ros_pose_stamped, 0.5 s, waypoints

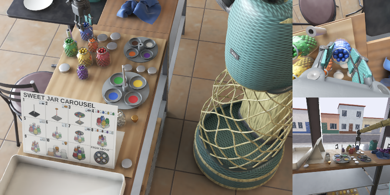R 642 -697 907, 0 0 -100, -95 -31 0, 50. Base. Camera 1120 879 2388, -28 -53 -80, -87 50 -3
pose: {position: {x: 0.6423, y: -0.6967, z: 0.9068}, orientation: {x: -0.808, y: 0.589, z: -0.003, w: 0.000}}
gripper: {position: 0.0502}
base: {forward: 0.0000, left: 0.0000, turn_left: 0.000}

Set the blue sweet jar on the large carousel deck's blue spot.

pose: {position: {x: 0.6442, y: -0.6858, z: 0.9647}, orientation: {x: -0.808, y: 0.589, z: -0.001, w: 0.002}}
gripper: {position: 0.0339}
base: {forward: 0.0001, left: 0.0000, turn_left: 0.000}
